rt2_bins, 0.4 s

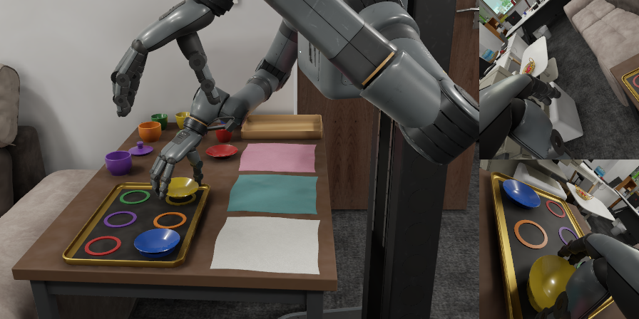R 435 -28 37, 4 2 -100, 83 55 5, 88, tips 19 -1 123, 29 107 123, 6 100 125, -17 94 122. L 416 442 389, 0 0 -100, -100 0 0, 96, tips 17 13 122, 29 -106 123, 6 -107 125, -18 -107 121. Base. Camera 377 1150 584, -7 -92 -38, -99 9 -4

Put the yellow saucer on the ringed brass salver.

0 128 128 120 128 128 126 63 128 128 128 128 128 128 128 128 128 128 128 128 128 128 128 128 128 128 0 128 128 128 128 128 128 128 128 128 128 128 128 128 128 128
